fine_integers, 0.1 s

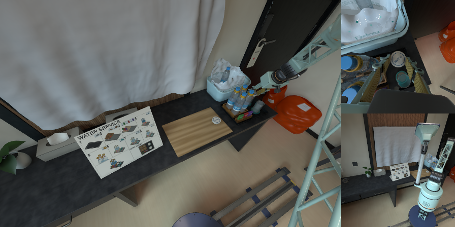R 1058 30 138, 41 20 -89, 44 -90 0, 60. Base. Camera 49 245 820, 58 30 -76, 46 -89 0
105776,3008,13803,-28784,-6652,-6978,6045,0,0,0

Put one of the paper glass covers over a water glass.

106008,3013,12810,-28786,-6656,-6971,6048,4,-2,2
